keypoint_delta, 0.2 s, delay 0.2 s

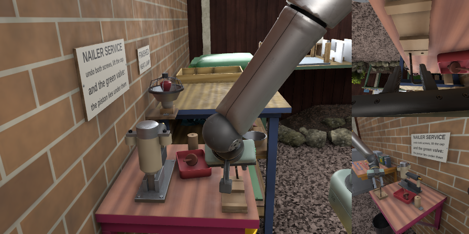R 131 365 660, 24 70 67, -97 12 23, 35. Camera 441, -2 32 95, 100 6 0

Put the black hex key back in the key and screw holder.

R501507507501500500501501499
